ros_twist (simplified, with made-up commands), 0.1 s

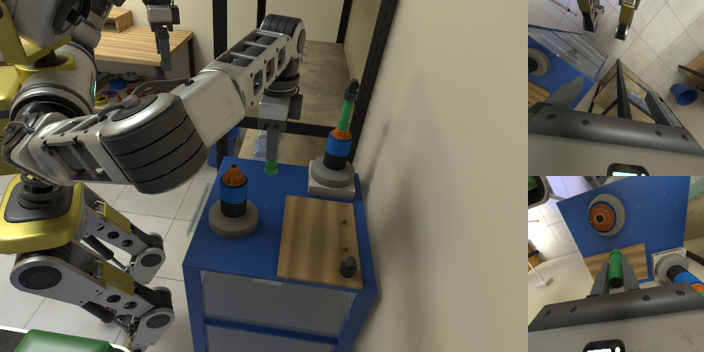R 428 -249 203, 1 0 -100, 48 87 1, 21. L 270 110 269, 0 0 -100, 0 100 0, 110. Base. Camera 208 -746 558, 30 73 -61, 94 -34 6

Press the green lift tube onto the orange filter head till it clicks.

right_twist: {linear: {x: -0.177, y: 0.056, z: 0.056}, angular: {x: 0.00, y: 0.00, z: 0.00}}
right_gripper: {position: 0.000}
left_twist: {linear: {x: 0.000, y: 0.000, z: 0.000}, angular: {x: 0.00, y: 0.00, z: 0.00}}
left_gripper: {position: 0.110}
cmd_vel: {linear: {x: 0.000, y: 0.000}, angular: {z: 0.00}}
